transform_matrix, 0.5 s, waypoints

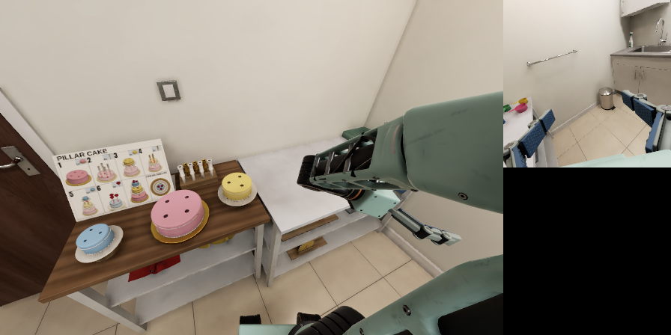R 258 -270 336, -13 -95 -29, -99 12 4, 138. Base. Camera 7 135 650, 80 0 -60, 0 -100 0
matrix: 0.007 -0.992 -0.129 0.258 -0.295 0.121 -0.948 -0.270 0.956 0.044 -0.291 0.336; gripper: 0.138
base: 0.000 0.000 0.000

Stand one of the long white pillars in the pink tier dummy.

matrix: -0.130 -0.986 -0.109 0.290 -0.350 0.149 -0.925 -0.242 0.928 -0.082 -0.364 0.313; gripper: 0.098
